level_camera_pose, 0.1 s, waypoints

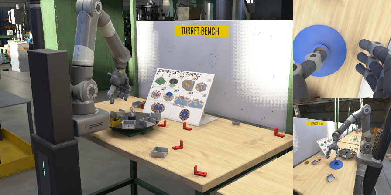R -190 481 2041, -15 95 28, 58 -15 80, 66, tips 0 -46 176, 30 43 178, 0 44 178, -30 44 178. Base. Camera 1450, -1 23 97, 100 3 0
R452620760485595528558485580066t500500500i500500500m500500500r500500500 B500500500

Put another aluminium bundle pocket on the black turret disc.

R463619753502596530577480560066i500500499
